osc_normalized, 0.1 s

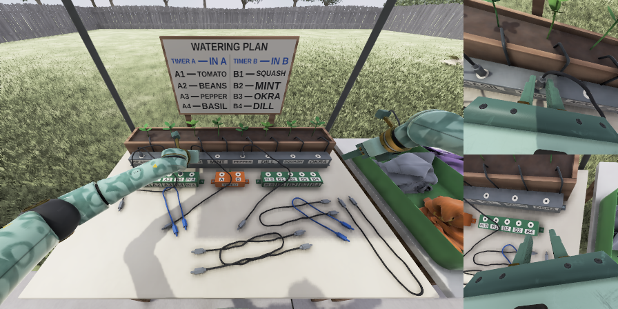R 559 -426 197, 48 16 -86, 33 -94 1, 34. L 680 186 95, 81 0 -59, 0 -100 -1, 22. Base. Head 0 43. Camera 159 0 574, 73 0 -68, 0 -100 0

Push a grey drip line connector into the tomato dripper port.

[0.000, 0.000, 0.000, 0.000, 0.000, 0.000, 0.38, 0.007, 0.001, -0.002, 0.000, 0.000, 0.000, 1.00, 0.000, 0.000, 0.000, 0.000, 0.000]
